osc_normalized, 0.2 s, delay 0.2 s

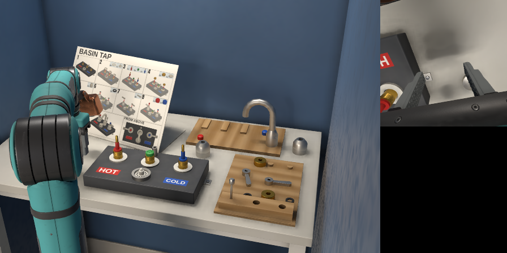R 552 271 76, 0 0 -100, -3 100 0, 68. Camera -546 -460 837, 84 27 -47, 31 -95 0

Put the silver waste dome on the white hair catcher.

[0.110, 0.094, -0.067, 0.000, 0.000, 0.000, -0.24]
